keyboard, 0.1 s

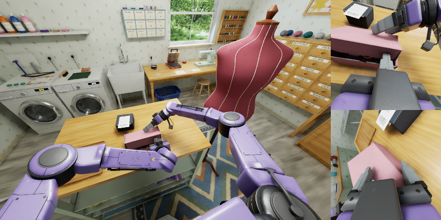R -116 567 481, -75 61 -25, 21 58 78, 84. L -54 553 370, -27 54 80, 95 0 32, 0. Base. Camera 664, 0 65 76, 100 0 0

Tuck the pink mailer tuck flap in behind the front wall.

R> d1 f1 s1 i1 q1 x1 L> d1 f1 s3
